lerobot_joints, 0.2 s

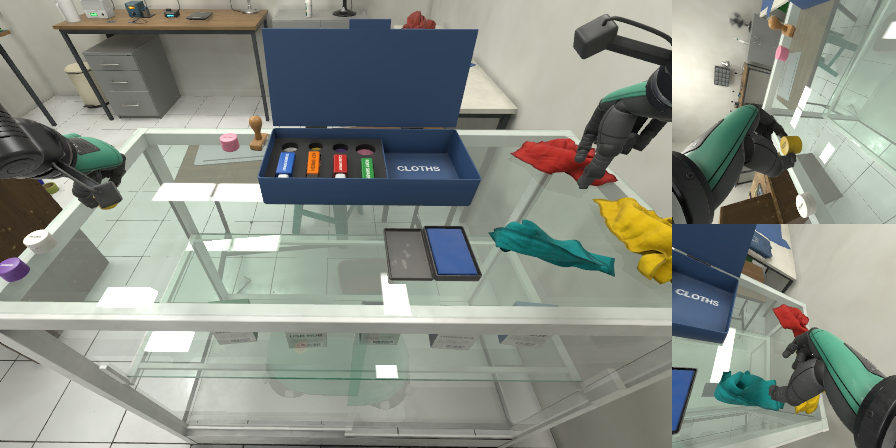R joints 115 81 -101 121 -113 83 -115, 454 -352 163, -1 1 -100, 90 -43 -1, 33, tips 15 14 125, 15 80 125, 7 43 74, -10 40 66, -21 39 59. L joints 113 82 -116 118 48 -60 23, 493 397 79, 13 48 -87, -96 26 0, 13, tips 15 -27 124, 15 -66 125, 7 -45 63, -10 -41 57, -22 -41 51. Torso joints 360. Base. Head 0 44. Camera 94 0 413, 70 0 -71, 0 -100 0
{"right_j1.pos": 115.5, "right_j2.pos": 81.3, "right_j3.pos": -100.7, "right_j4.pos": 120.5, "right_j5.pos": -113.1, "right_j6.pos": 83.1, "right_j7.pos": -115.5, "right_grip.pos": 34, "right_thumb_x.pos": 14.6, "right_thumb_y.pos": 14.0, "right_thumb_z.pos": 124.5, "right_index_x.pos": 14.6, "right_index_y.pos": 79.6, "right_index_z.pos": 125.3, "right_middle_x.pos": 6.6, "right_middle_y.pos": 43.3, "right_middle_z.pos": 74.4, "right_ring_x.pos": -9.6, "right_ring_y.pos": 40.0, "right_ring_z.pos": 65.9, "right_little_x.pos": -21.0, "right_little_y.pos": 39.0, "right_little_z.pos": 59.4, "left_j1.pos": 112.9, "left_j2.pos": 82.0, "left_j3.pos": -116.3, "left_j4.pos": 117.7, "left_j5.pos": 48.1, "left_j6.pos": -59.7, "left_j7.pos": 23.4, "left_grip.pos": 14, "left_thumb_x.pos": 15.2, "left_thumb_y.pos": -27.2, "left_thumb_z.pos": 124.1, "left_index_x.pos": 14.9, "left_index_y.pos": -66.3, "left_index_z.pos": 125.5, "left_middle_x.pos": 6.5, "left_middle_y.pos": -44.5, "left_middle_z.pos": 63.1, "left_ring_x.pos": -10.1, "left_ring_y.pos": -41.4, "left_ring_z.pos": 56.5, "left_little_x.pos": -21.5, "left_little_y.pos": -41.0, "left_little_z.pos": 51.3, "t1.pos": 359.7, "forward.pos": 0.0, "left.pos": 0.0, "turn_left.pos": 0.0, "pan.pos": -0.1, "tilt.pos": 44.0}

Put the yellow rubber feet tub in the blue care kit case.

{"right_j1.pos": 115.4, "right_j2.pos": 81.3, "right_j3.pos": -100.7, "right_j4.pos": 120.4, "right_j5.pos": -113.1, "right_j6.pos": 83.0, "right_j7.pos": -115.6, "right_grip.pos": 34, "right_thumb_x.pos": 14.7, "right_thumb_y.pos": 13.9, "right_thumb_z.pos": 124.5, "right_index_x.pos": 14.6, "right_index_y.pos": 79.7, "right_index_z.pos": 125.2, "right_middle_x.pos": 6.6, "right_middle_y.pos": 43.3, "right_middle_z.pos": 74.5, "right_ring_x.pos": -9.7, "right_ring_y.pos": 40.0, "right_ring_z.pos": 66.0, "right_little_x.pos": -20.4, "right_little_y.pos": 39.1, "right_little_z.pos": 58.9, "left_j1.pos": 115.1, "left_j2.pos": 79.0, "left_j3.pos": -112.7, "left_j4.pos": 116.9, "left_j5.pos": 53.9, "left_j6.pos": -62.4, "left_j7.pos": 19.4, "left_grip.pos": 0, "left_thumb_x.pos": 16.1, "left_thumb_y.pos": -39.5, "left_thumb_z.pos": 121.2, "left_index_x.pos": 16.7, "left_index_y.pos": -54.0, "left_index_z.pos": 122.4, "left_middle_x.pos": 6.5, "left_middle_y.pos": -44.7, "left_middle_z.pos": 63.1, "left_ring_x.pos": -10.2, "left_ring_y.pos": -42.5, "left_ring_z.pos": 56.0, "left_little_x.pos": -21.5, "left_little_y.pos": -42.0, "left_little_z.pos": 50.3, "t1.pos": 359.7, "forward.pos": -0.2, "left.pos": 0.1, "turn_left.pos": 0.0, "pan.pos": -0.1, "tilt.pos": 44.0}
